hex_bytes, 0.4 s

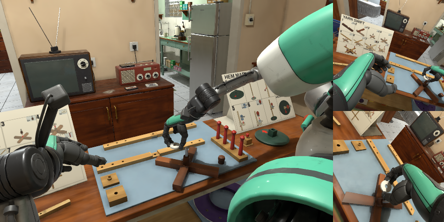R 24 426 678, 0 100 -1, -82 0 57, 27, tips 15 26 124, 24 69 126, 6 67 125, -10 43 56, -22 42 51. L -163 267 388, 47 61 64, 80 0 -60, 48, tips 15 -15 124, 21 -78 125, 4 -78 125, -12 -79 122, -27 -81 109. Base. Camera 552, -1 40 92, 100 2 0

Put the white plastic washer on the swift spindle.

6CA6CF83C7FA81185ADF58007E980680080080080081080A800800800800800800800800800800800800803800800800800800800800800800800800800800800800800800800
